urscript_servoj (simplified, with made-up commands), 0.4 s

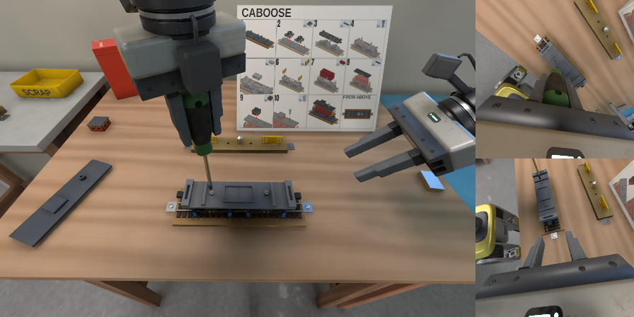R joints 20 57 -1 124 -73 92 -41, 340 -202 132, 3 71 -71, 100 -5 0, 43. L joints 149 18 -123 112 -38 69 98, 327 49 212, 0 -1 -100, 52 -86 1, 32. Torso joints 455. Base. Head 0 48. Camera 119 0 386, 67 0 -74, 0 -100 0
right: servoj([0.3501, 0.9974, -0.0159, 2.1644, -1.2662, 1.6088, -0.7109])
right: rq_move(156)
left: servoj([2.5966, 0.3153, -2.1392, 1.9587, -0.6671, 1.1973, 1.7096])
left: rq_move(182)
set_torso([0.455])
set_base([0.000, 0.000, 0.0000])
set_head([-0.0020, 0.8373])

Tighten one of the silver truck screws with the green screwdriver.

left: servoj([2.5948, 0.3024, -2.1638, 1.9782, -0.6722, 1.1567, 1.7702])
left: rq_move(204)
set_base([0.000, 0.000, 0.0001])
